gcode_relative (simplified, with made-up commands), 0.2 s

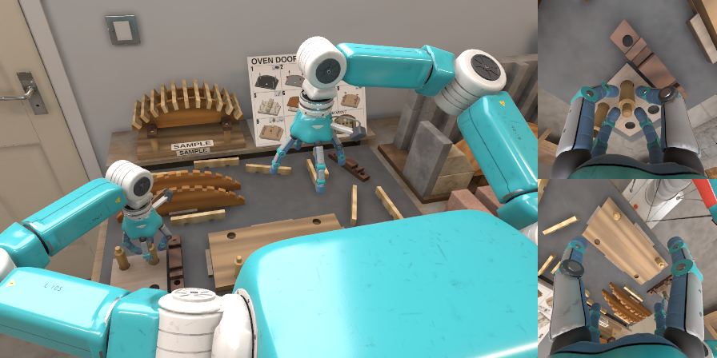R 354 22 1111, 0 0 -100, 0 100 0, 126, tips 0 -73 123, 72 0 123, 0 72 123, -72 0 123. L 409 379 872, 0 0 -100, 0 -100 0, 34, tips 0 24 123, 25 0 123, 0 -23 123, -23 0 123. Base. Camera -180 244 1551, 74 -19 -64, -23 -97 3

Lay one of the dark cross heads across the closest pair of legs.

T2 G91 G1 X0.4 Y0.6 Z-2.3 A0.0 B0.0 C0.0 S25.3
T2 M100 (thumb) 0.0 -2.9 0.0
T2 M100 (index) -1.9 0.0 0.0
T2 M100 (middle) 0.0 4.0 0.1
T2 M100 (ring) 4.0 0.0 0.1
